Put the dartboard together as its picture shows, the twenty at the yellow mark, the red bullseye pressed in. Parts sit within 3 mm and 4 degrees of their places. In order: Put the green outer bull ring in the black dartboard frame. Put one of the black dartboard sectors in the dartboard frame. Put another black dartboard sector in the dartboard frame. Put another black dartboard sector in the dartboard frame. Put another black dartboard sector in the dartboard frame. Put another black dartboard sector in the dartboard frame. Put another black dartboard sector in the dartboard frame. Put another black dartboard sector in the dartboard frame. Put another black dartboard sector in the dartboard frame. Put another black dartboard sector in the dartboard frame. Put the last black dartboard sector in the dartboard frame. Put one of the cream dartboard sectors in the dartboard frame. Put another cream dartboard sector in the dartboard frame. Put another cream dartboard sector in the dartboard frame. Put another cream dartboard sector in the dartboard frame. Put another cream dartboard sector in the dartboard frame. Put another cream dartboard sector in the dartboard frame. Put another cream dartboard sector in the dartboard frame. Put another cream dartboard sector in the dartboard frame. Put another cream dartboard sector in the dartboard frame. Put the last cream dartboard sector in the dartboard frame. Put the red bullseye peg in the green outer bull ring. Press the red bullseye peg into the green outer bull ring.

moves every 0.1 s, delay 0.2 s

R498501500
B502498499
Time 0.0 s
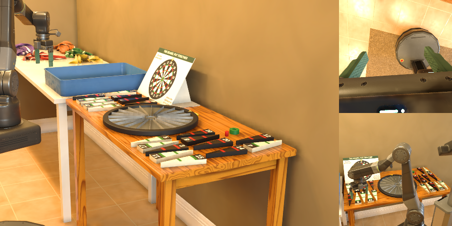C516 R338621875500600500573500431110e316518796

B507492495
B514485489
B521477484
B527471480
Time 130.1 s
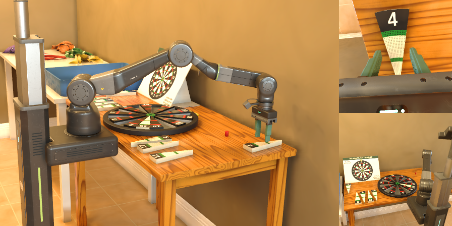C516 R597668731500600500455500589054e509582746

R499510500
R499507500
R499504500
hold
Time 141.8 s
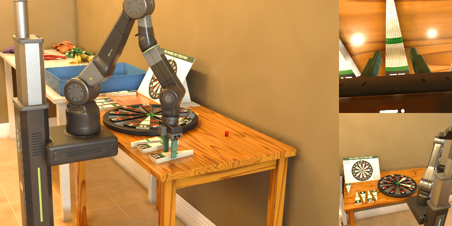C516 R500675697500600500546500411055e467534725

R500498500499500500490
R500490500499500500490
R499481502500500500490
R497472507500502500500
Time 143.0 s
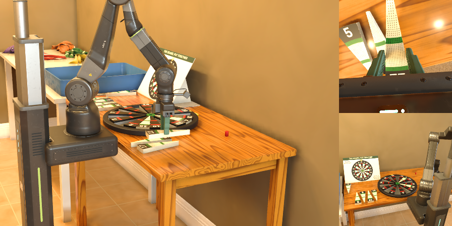C516 R494658720500600499523499403040e449521741

R487500552501516500500
R487500552501516500500
R487500552501515500500
R487500552501515500500
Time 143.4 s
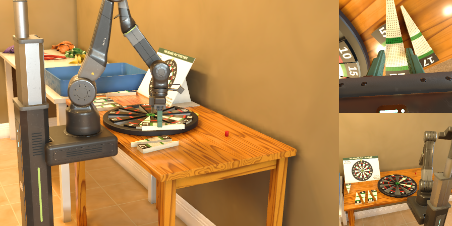C516 R488658743500600499500499400040e442519752

R487500552501515500500
R487500552501515500500
R487500552501515501500
R488500552501516501500
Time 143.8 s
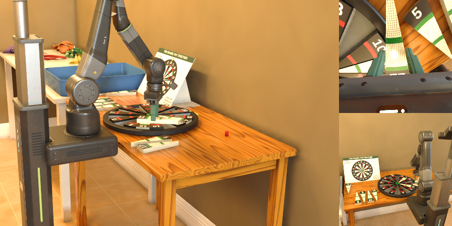C516 R483658766501600499476499403040e437519761

R488500552501516500500
R488500552501515500500
R487500552501515500500
R487499552501515500500
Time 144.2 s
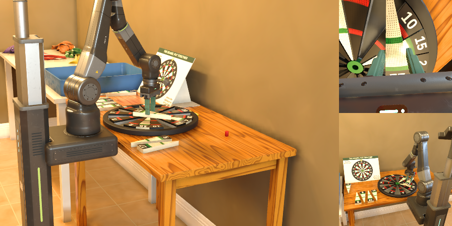C516 R477658789500600499454499411040e434520770

R488499552501515500500
R488500552501516500500
R488500552501516500500
R488500552501515500500
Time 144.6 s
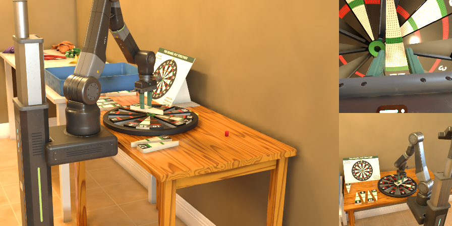C516 R471658812501600499435500424040e431522781

R488501551501515501500
R488504547501514501500
R490507541501512500500
R493512528501508500500
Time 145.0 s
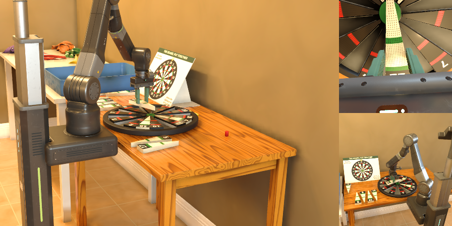C516 R466658835500600499418500442040e429526792

R496515515501505500500
R499510505
hold
R500499499
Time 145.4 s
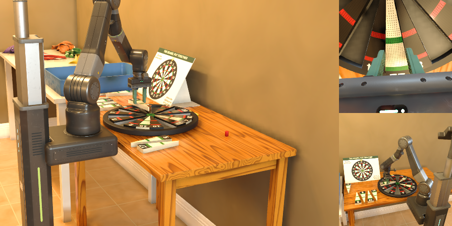C516 R462664848500600500411500454040e428532802

hold
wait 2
R500499498
R500499497
hold
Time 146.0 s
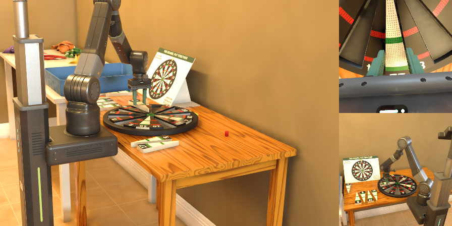C516 R462665849500600500411500454040e429533803

hold
hold
R500502499
R500506499
R500507499
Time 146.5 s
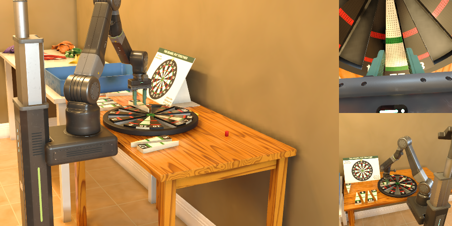C516 R462665848500600500411500454040e429532802

R500506499
R499505499
R499504499
R500502499
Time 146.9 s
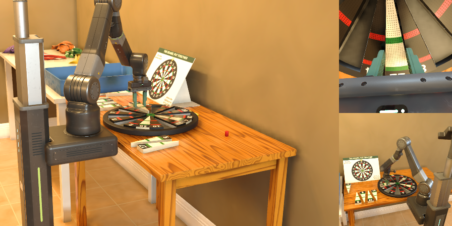C516 R463668848500600500411500454040e430534805

R500501499500500500514
hold
hold
hold
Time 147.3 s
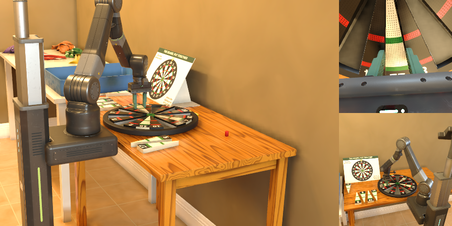C516 R462669848500600500411500454040e430535806

hold
hold
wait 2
R500490500500499500500
R499483504500497500500
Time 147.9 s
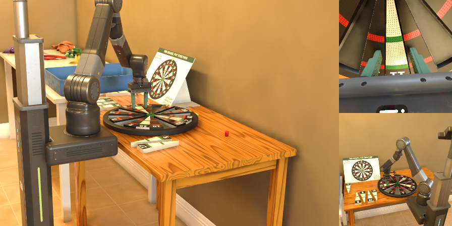C516 R462669848500600500411500454054e430535806

R496484515500491500500
R494489526500485500500
R494493533500483500500
R494496534500482500500
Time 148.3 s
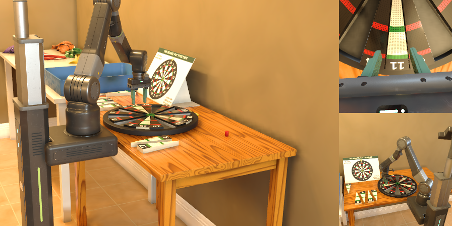C516 R461663853500600500416500445054e428533804

R494498534500481500500
R494499534500480500500
R493499535501480500500
R493500535501481500500
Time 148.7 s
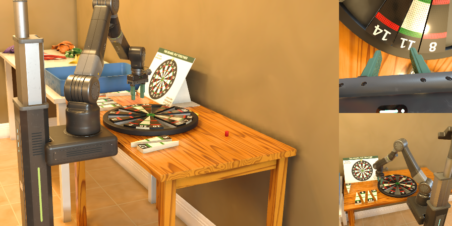C516 R459662869500600499435500424054e426538811

R493500534500481500500
R494499534500481500500
R494499534501481500500
R493499534501481500500
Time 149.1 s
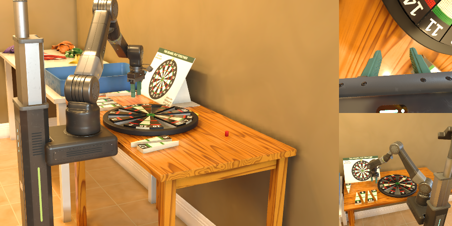C516 R456662885500600499461500408054e425544819

R493499534500481500500
R493499535500481500500
R493499535501481500500
R493499534501481500500
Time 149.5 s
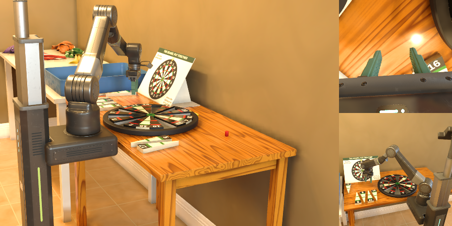C516 R453662901500600499490499401054e423553827

R494499534500481500500
R493500534500481500500
R493501534501481500500
R494503533501482500500
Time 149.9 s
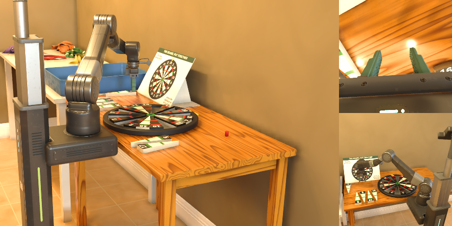C516 R450662917500600499520499402054e422564836

R495506527500486500500
R496509519500489500500
R497505509
hold
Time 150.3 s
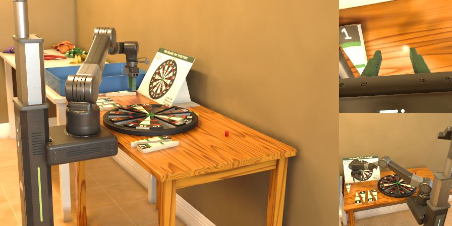C516 R447665931500600499543499410054e420580844

hold
hold
R500500499 B500501500
B498510500
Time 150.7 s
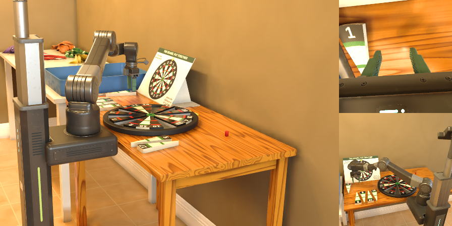C516 R447666932500600500546500411054e420584846

B495524500
B492538500
R498500500500499500500 B491544500
B492541499
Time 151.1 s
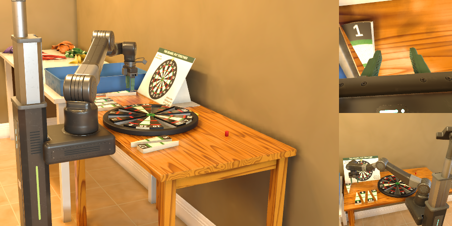C516 R443666937500600500546500411054e417585850

B494530499
B496514501
hold
hold
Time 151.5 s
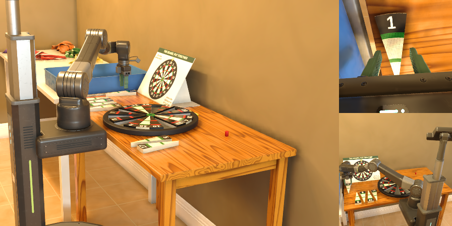C516 R434666951500600500546500411054e407584864

hold
hold
hold
R498506499 B500500500
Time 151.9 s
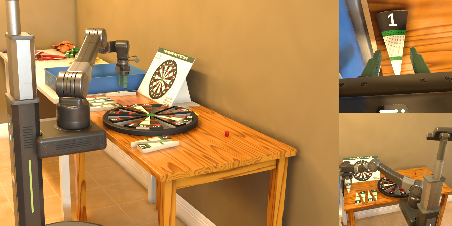C516 R433666950500600500546500411054e406583864

R498513499
R498516498
R499515498
R499511499
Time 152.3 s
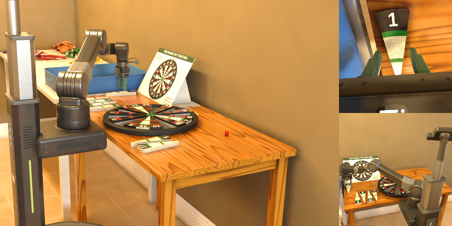C516 R432670950500600500546500411054e405585864

R500507499
R500503498
hold
hold
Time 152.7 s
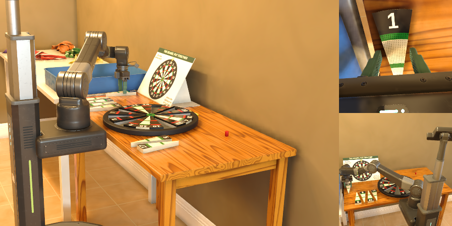C516 R432674950500600500546500411054e405587865

R499499499500500500477
hold
hold
hold
hold
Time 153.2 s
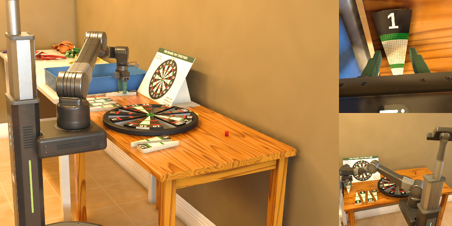C516 R432674950500600500546500411054e405588865

hold
R500498498500500500490
R500490498
R500480497
R503471493
